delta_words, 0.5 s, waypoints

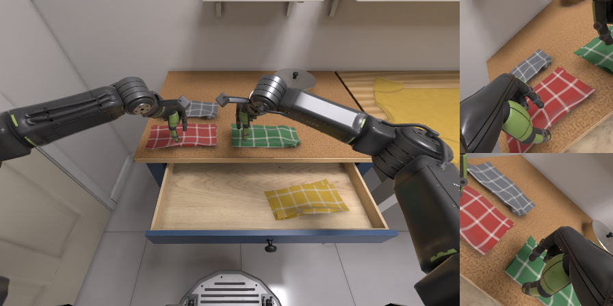R 38 437 474, -9 100 -1, -17 0 99, 30, tips 12 5 125, 21 56 126, 7 44 74, -10 40 66, -21 39 59. L -159 436 464, 8 100 -1, -18 1 -98, 30, tips 12 -5 125, 21 -55 125, 7 -43 75, -10 -40 66, -21 -39 60. Base. Head 0 50. Camera 1307, 0 77 64, 100 0 0

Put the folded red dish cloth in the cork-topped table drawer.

R right 0t500500500i500499500m500500500r500501500l500500500 L right 0 open 1t500500500i499500500m500500500r500500500l500500500 B501518500 E499500
